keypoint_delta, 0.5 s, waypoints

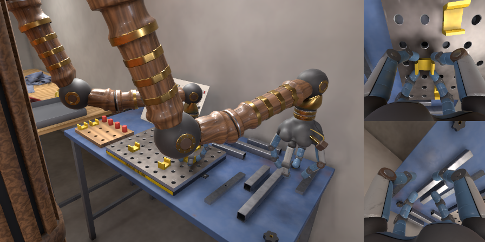R 364 449 665, 0 100 0, -74 0 67, 59, tips 0 -40 179, 39 0 179, 0 40 179, -40 0 179. L 39 550 884, -1 100 0, -100 -1 -5, 48, tips 0 34 179, 33 2 178, -2 -33 178, -34 -2 178. Base. Camera 1454, 0 39 92, 100 -1 0

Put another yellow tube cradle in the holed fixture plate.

R500500500504500497497500503t500500500i500500500m500500500r500500500 L500501500480500499519500502t500509500i511497501m503489501r490503501 B500500500
